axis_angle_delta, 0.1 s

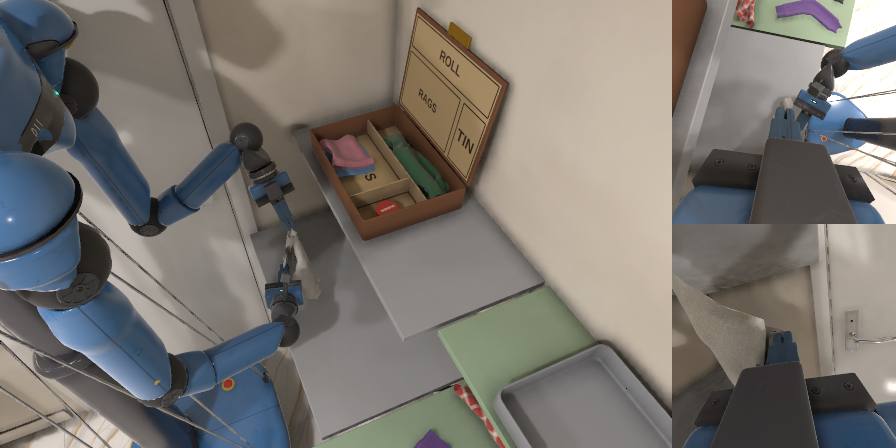R 384 95 151, 25 94 -24, -97 26 0, 2. L 418 70 360, 17 -55 -82, -98 -9 -15, 2. Base. Camera 303 -669 1196, 20 63 -75, 93 -36 -5

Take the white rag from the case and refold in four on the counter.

right position: 0.0 0.0 0.0; gripper: 0.0
left gripper: 0.1
base: 0.0 0.0 0.0
